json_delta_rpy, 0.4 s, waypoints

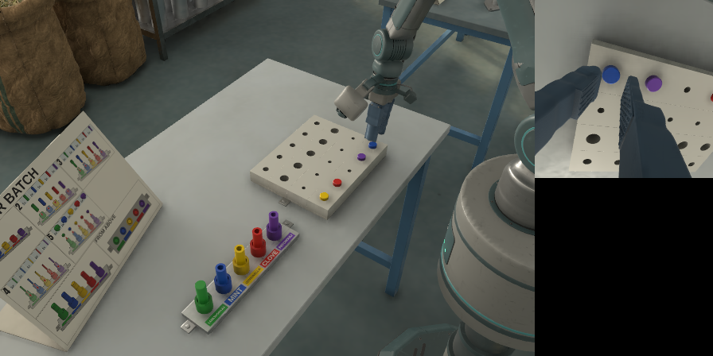R 410 -218 81, 4 16 -99, 25 95 17, 25. Base. Camera 220 849 929, 31 -66 -68, -92 -39 -4

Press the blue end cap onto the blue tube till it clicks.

{"arm": {"position": {"x": -0.5, "y": -1.4, "z": -10.8}, "rotation": {"roll": -0.5, "pitch": 0.0, "yaw": -0.1}}, "base": {"forward": 0.2, "left": 0.1, "turn_left": 0.0}}
